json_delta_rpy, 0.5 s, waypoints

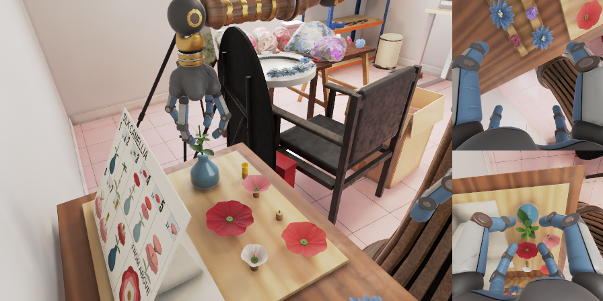R 516 -617 191, 0 0 -100, -41 91 0, 73, tips 0 -47 179, 46 0 179, 0 46 179, -46 0 179. L 583 28 310, 0 0 -100, 0 -100 0, 195, tips 0 110 179, 110 0 179, 0 -110 179, -110 0 179. Camera 939 -42 601, -55 -62 -56, -72 69 -5

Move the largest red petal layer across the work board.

{"right": {"position": {"x": 20.9, "y": 51.0, "z": 18.1}, "rotation": {"roll": 0.1, "pitch": -0.1, "yaw": 2.4}, "grip": 0.62, "thumb": {"thumb_x": 0.0, "thumb_y": -23.2, "thumb_z": 0.1}, "index": {"index_x": 23.2, "index_y": 0.0, "index_z": 0.1}, "middle": {"middle_x": 0.0, "middle_y": 24.2, "middle_z": 0.1}, "ring": {"ring_x": -23.2, "ring_y": 0.0, "ring_z": 0.1}}, "left": {"position": {"x": -0.3, "y": -0.1, "z": 0.1}, "rotation": {"roll": -0.1, "pitch": -0.1, "yaw": 0.0}}}
